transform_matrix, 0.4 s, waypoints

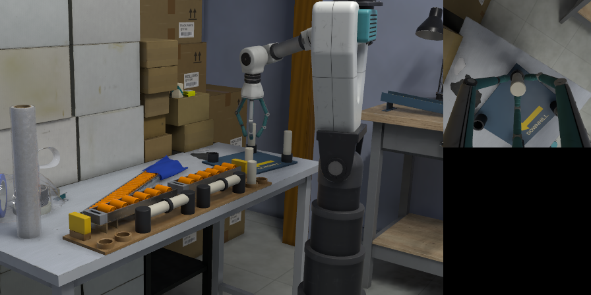R 458 -735 824, 2 -11 -99, -97 25 -4, 36, tips 0 -26 199, 24 12 200, -17 11 198. Base. Camera -218 1335 1307, 35 -91 -24, -93 -36 2
matrix: -0.257 -0.966 0.017 0.458 -0.961 0.254 -0.105 -0.735 0.098 -0.043 -0.994 0.824; gripper: 0.036; thumb: 0.000 -0.026 0.199; index: 0.024 0.012 0.200; middle: -0.017 0.011 0.198
base: 0.000 0.000 0.000

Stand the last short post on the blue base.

matrix: -0.257 -0.966 0.017 0.459 -0.961 0.254 -0.106 -0.735 0.098 -0.044 -0.994 0.835; gripper: 0.043; thumb: 0.000 -0.028 0.199; index: 0.024 0.014 0.200; middle: -0.024 0.014 0.199
